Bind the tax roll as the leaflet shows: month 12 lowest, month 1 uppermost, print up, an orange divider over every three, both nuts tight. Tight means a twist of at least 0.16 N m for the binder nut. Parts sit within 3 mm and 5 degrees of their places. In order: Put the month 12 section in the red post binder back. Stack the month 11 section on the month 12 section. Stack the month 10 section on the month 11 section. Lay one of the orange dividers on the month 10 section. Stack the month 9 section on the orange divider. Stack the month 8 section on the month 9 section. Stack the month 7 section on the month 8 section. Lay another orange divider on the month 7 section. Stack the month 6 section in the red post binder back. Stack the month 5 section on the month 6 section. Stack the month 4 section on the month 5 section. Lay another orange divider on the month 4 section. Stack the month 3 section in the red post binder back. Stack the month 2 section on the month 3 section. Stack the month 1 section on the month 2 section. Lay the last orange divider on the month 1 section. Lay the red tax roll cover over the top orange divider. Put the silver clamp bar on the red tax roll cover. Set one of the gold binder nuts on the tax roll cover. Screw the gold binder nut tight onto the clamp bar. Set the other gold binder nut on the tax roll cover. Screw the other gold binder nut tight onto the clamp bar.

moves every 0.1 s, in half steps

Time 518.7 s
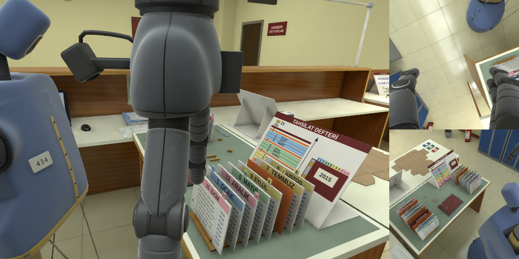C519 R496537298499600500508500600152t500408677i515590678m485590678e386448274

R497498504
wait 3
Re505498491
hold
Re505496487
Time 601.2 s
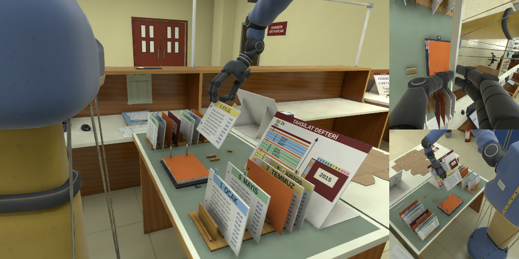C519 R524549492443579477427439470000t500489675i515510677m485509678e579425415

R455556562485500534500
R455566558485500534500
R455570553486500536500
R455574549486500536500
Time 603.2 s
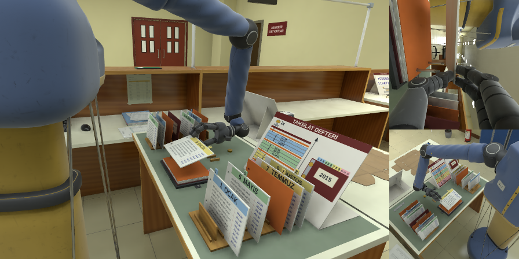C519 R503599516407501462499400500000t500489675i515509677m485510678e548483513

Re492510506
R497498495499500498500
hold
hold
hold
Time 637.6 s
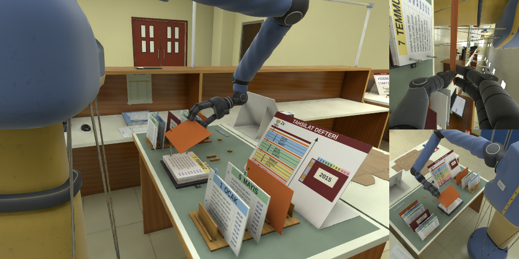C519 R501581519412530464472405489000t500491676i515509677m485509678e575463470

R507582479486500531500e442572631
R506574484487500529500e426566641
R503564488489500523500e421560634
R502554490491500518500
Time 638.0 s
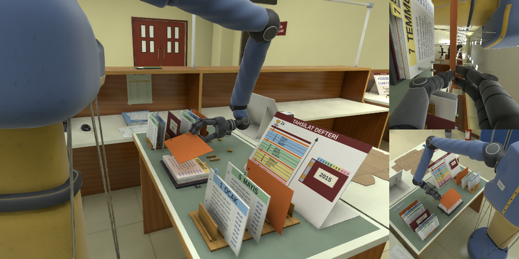C519 R503595516408510463490401497000t500491676i515509677m485509678e562476494

R500536491493498512500
R498516492497498508500
hold
hold
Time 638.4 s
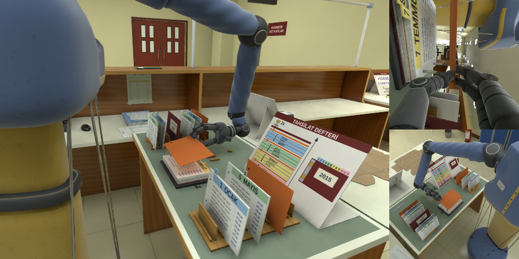C519 R504600515407503462497400499000t500491676i515509677m485510678e555481504

R496498497499500498500
hold
hold
R495506498
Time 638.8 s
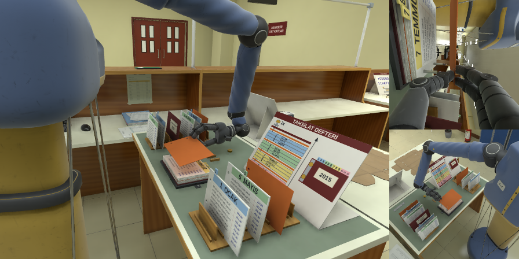C519 R504600515407504462496400500000t500491676i515509677m485510678e555481504

R492514497500502500500
R492520497
R496522497
R497520499
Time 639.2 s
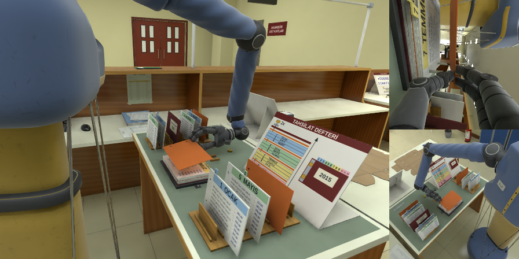C519 R503605515407503463497400500000t500491676i515509677m485510678e553485504

R496520497
R496520497
R496518497i500483492m500481491
R497512495
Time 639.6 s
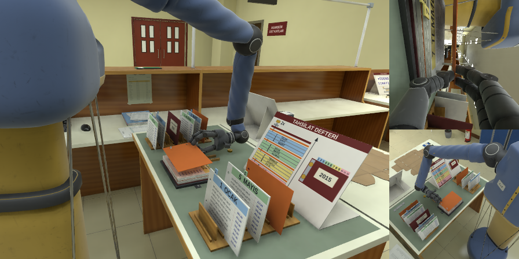C519 R503610515407503463497400500000t500491675i515509677m485510678e551489506

hold
hold
hold
R494500496505500491500t500511495i500491496m500489495
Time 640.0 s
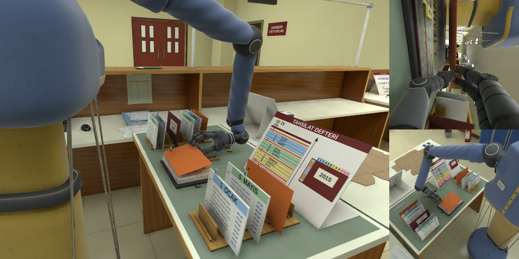C519 R503610515407504463496400500000t500491675i515509677m485510678e551490506

R493504495508500480500t500501500i500499500m500499500
R498510492509500473500t500498500i500501500m500501500
R505512491510500471500t500497500i500503500m500502500
R512504492511500472500t500497499i500504499m500502499
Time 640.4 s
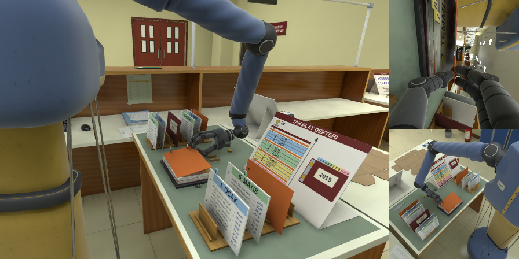C519 R504613514410523464478403493002t500488676i515511678m485513678e560488492

R519494493511500477500t500492500i500508500m500507500
R525488497512500474500t500491501i500508501m500507500
R530480501512500470500i500506501
R529460504515500466500
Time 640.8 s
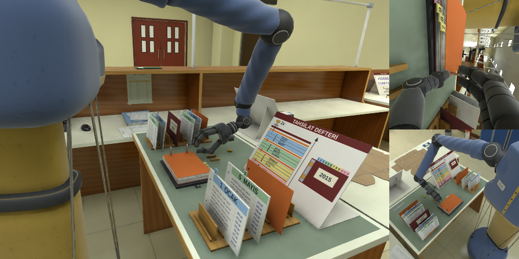C519 R510611514416543466460410485018t500479676i515519678m485519678e569479479

R521438507516500463500
R515422517517500463500
R505416529516500463500
R489412546515500466500
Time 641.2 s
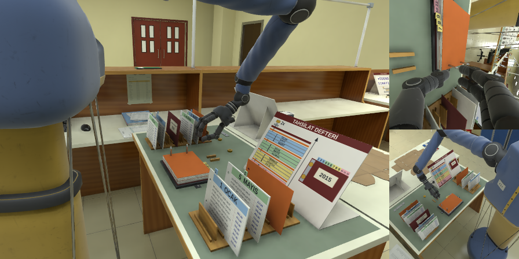C519 R513596520431567472438426475019t500479677i515520678m485520678e577462462

R479408562513500467500
R473408571513498467500
R470412575514498469500
R468426580512500470500
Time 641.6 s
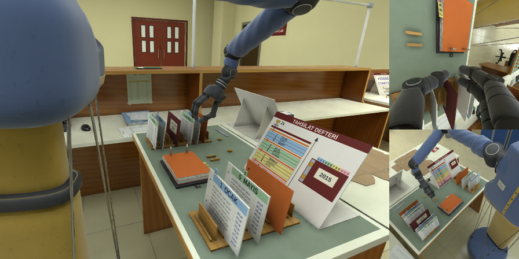C519 R509581533447582478424443469019t500479677i515520678m485520678e578456458

R466438590511500472500
R464460600510500475500e479512579
R463476607509500478500
R463490611507500479500
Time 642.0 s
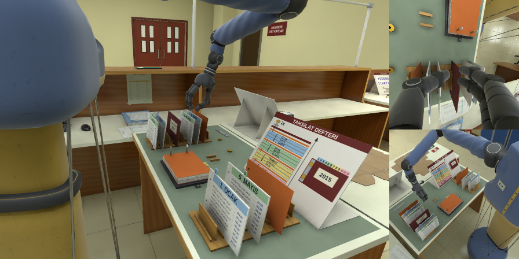C519 R502572557464592486415461465019t500479677i515520678m485520678e575457472

R461500612507500479500
R464506609508500480500
R465506606509500482500e448518603
R465506606507500483500e442514604
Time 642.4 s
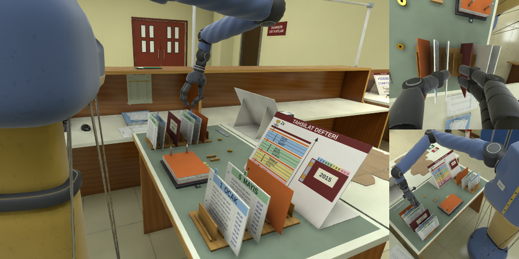C519 R496574580476597490410474464019t500479677i515520678m485520678e565462493

R463508607506500481500e436508605
R460516604507500483500e431494605
R457522599506500486500e425478606
R463536574504502489500e434492584
